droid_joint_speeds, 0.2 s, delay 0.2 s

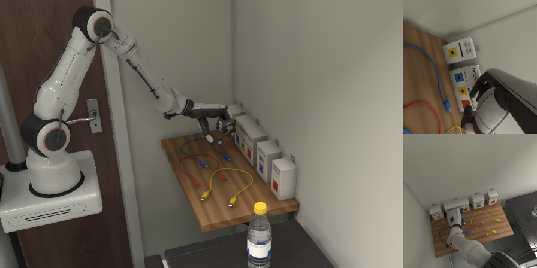R joints -27 31 117 73 -44 -66, 692 148 83, 37 -51 -78, 91 37 18, 12, tips 24 43 154, 25 91 156, 9 62 106, -14 57 94, -30 55 85. Torso joints 578. Base. Camera 176 -1283 936, 24 85 -47, 95 -30 -4

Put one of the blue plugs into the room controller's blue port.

[-0.19, 0.35, -0.47, 0.88, -0.51, -0.70, 0.91, 0.000, 0.000, 0.000, 0.000, 0.000, 0.000, 0.000, 0.000, 0.000, 0.000, 0.000, 0.000, 0.000, 0.000, 0.000, 0.000, 0.000, 0.000, 0.00]
